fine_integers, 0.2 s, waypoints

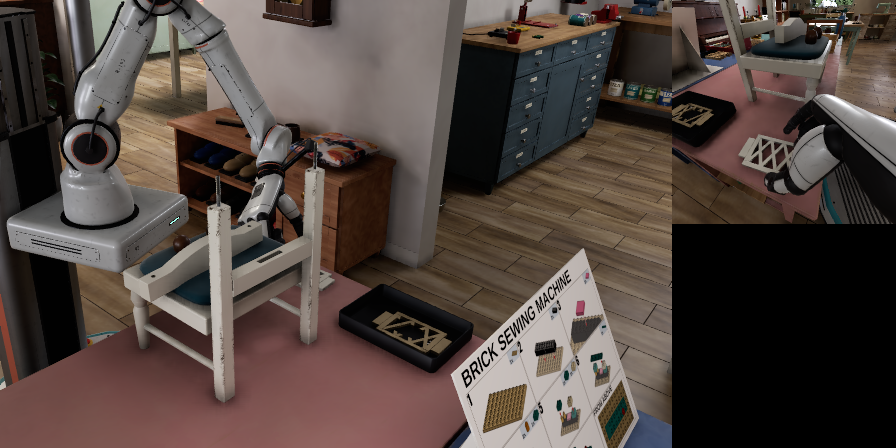R 517 50 780, 56 -15 -81, -26 -97 0, 58, tips 21 12 176, 21 121 178, 9 62 106, -14 57 94, -30 56 85. Base. Camera 955 -1099 1460, -26 86 -44, 95 31 5
51651,5000,77973,28929,-3835,9281,5845,2104,1181,17625,2132,12112,17793,872,6199,10562,-1417,5700,9389,-3030,5574,8479,0,0,0

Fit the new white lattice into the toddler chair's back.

51661,4982,77510,28936,-3830,9274,5829,2060,1250,17587,2132,12132,17793,841,6192,10598,-1383,5724,9380,-2995,5583,8483,-3,0,0
